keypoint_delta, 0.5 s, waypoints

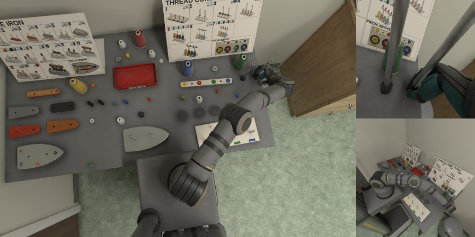R 375 1062 427, -36 93 10, 26 0 97, 18, tips 13 24 104, 18 55 105, 3 55 104. Base. Camera 1095, 0 98 20, 100 0 0

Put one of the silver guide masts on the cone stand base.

R531427440503500512495500484t502517495i499488496m500495498 B500500500
